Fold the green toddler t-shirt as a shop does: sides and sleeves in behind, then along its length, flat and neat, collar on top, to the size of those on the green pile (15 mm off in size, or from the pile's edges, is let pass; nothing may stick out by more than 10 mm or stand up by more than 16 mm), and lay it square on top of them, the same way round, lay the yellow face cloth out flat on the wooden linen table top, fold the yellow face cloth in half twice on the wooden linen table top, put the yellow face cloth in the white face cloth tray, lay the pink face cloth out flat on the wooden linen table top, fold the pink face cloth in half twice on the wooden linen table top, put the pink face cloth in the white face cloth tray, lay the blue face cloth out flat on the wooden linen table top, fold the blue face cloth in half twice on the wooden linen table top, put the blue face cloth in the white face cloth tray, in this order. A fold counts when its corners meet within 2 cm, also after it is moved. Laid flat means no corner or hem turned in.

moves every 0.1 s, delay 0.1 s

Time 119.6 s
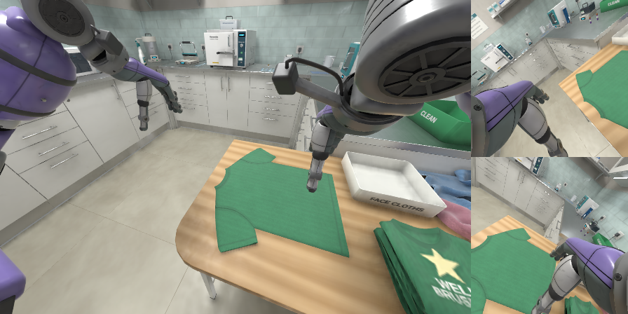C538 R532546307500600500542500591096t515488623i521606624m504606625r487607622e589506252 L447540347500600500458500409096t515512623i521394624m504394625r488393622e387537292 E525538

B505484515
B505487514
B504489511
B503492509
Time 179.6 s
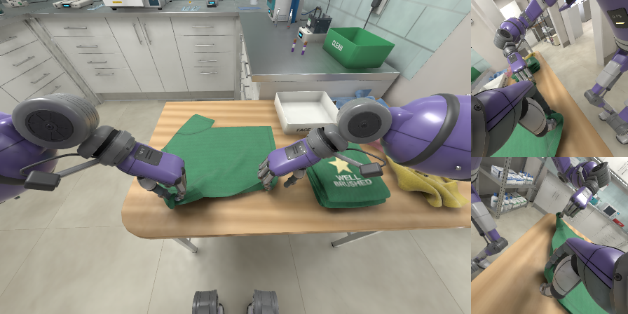C551 R522590300500600500400500497032t515523624i521570625m504570625r488571622e608535265 L459582288501600491400500497000t516462623i517446624m507455563r490457556e376548253 E500552

Rt500476501i496524501m501476470r502474476
Rt500473499i495528497m502481460r502472456
Rm501491469r503484458
Rt500487497i498510497m501497481r501496473
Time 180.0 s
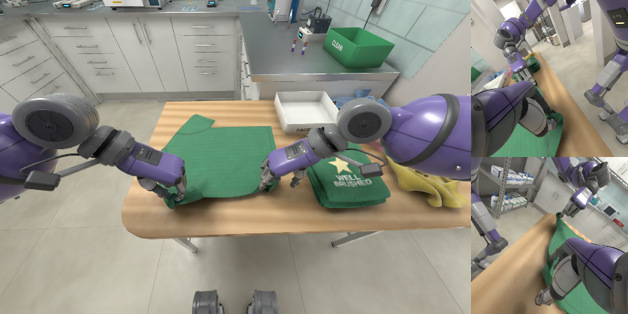C551 R522590300500600500400500497055t515501626i517596627m505546595r490544596e608535265 L459582288500600491400500497000t516462623i517446624m507455563r490457556e376548253 E500552

Rm500499491r499501489
Rm500500495r500500495
Rr500500497
hold
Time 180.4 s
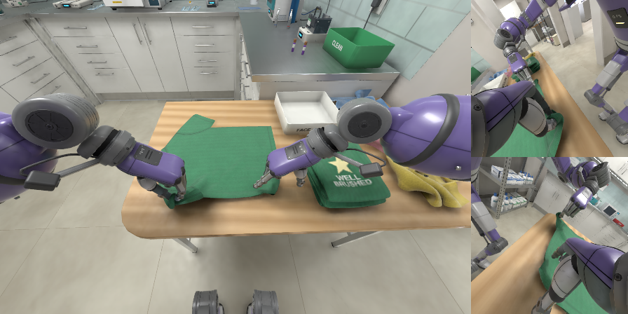C551 R522590300500600500400500497071t515488623i515605624m506544575r490540568e608535265 L459582288500600491400500497000t516462623i517446624m507455563r490457556e376548253 E500552

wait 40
R500501500
Re500496500 Le500496500
Re499494500 L500501500e500493499
R500500500e499492499 Le500492497
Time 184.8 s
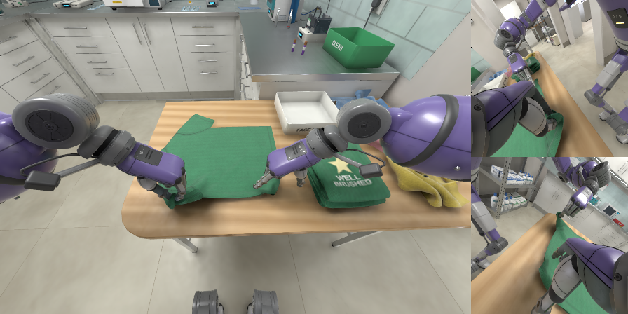C551 R522591300500600500400500497071t515488623i515605624m506544574r490540566e608535265 L459582288500600491400500497000t516462623i517446624m507455563r490457556e376548253 E500552

Re498492499 Le501491496
Re498490499 Le501489496
Re497488499 Le502487496
Re497487500 Le502487496
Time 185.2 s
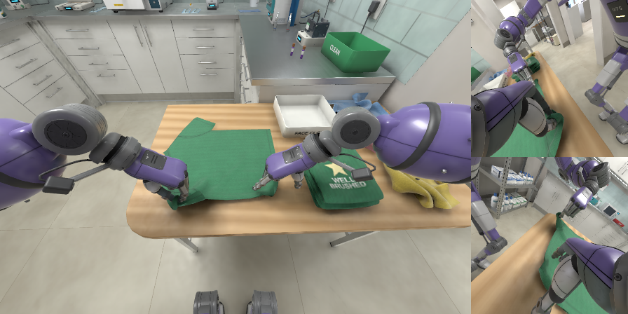C551 R522596302500600500400500497071t515488623i515605624m506544574r490540566e608537266 L459588290501600491400500497000t516462623i517446624m507455563r490457556e377549253 E500552

Re497487500 L500501500e502486496
Re496488500 Le502487496
Re496487499 Le503486496
Re496486499 Le503485496
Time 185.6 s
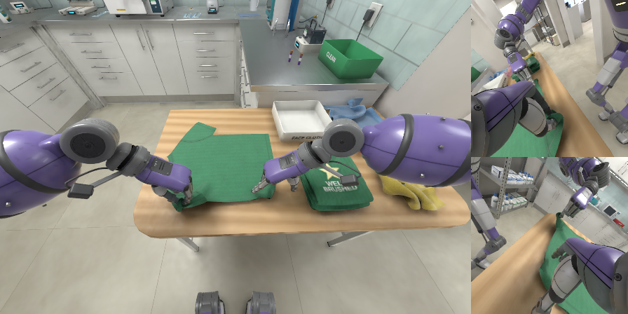C551 R522605303500600500400500497071t515488623i515605624m506544574r490540566e606540268 L459596292500600491400500497000t516462623i517446624m507455563r490457556e377552253 E500552

Re495485500 L500500499e503485496
Re495486500 Le504486496
Re495488499 Le503488497
R500500500e496490499 L500499500e503490498
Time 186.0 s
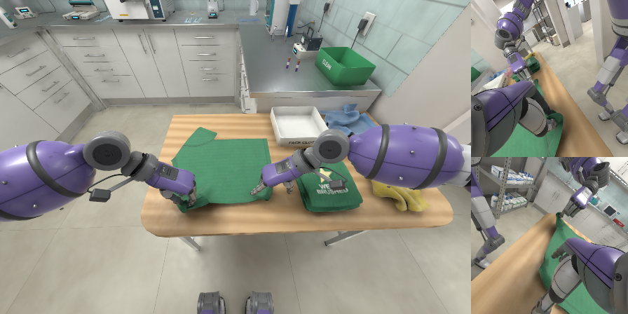C551 R522614306500600500400500497071t515488623i515605624m506544574r490540566e604543271 L459605294500600491400500497000t516462623i517446624m507455563r490457556e379555254 E500552

R500499500e497493499 Le502493499
Re499495499
hold
hold
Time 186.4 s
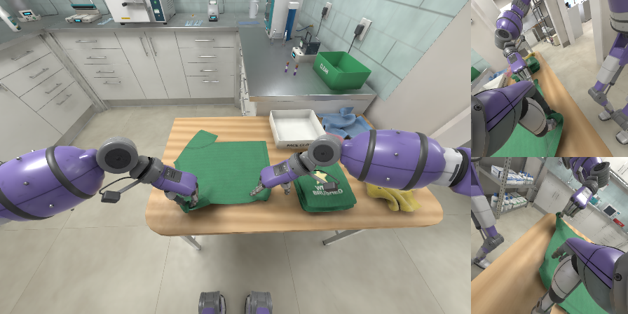C551 R522619308500600500400500497071t515488623i515605624m506544574r490540566e603545272 L459611296501600491400500497000t516462623i517446624m507455563r490457556e380557255 E500552

hold
hold
hold
R499498500500504500500t500501500i500499500 L500497501
R499498499500507500500t500503501i500498501 L499495502
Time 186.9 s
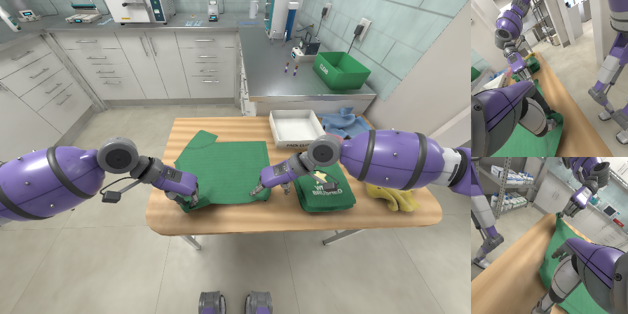C551 R522619308500600500400500497071t515488623i515605624m506544574r490540566e603545272 L459611296501600491400500497000t516462623i517446624m507455563r490457556e380557255 E500552

R499497498500510500500 L499494503501500500500
R498496498500512500500t500504501i499500500 L499494504
R498496498500514500500i499498501 L499492504502500500500
R497496498500515500500t500504501i500496501 L499492504
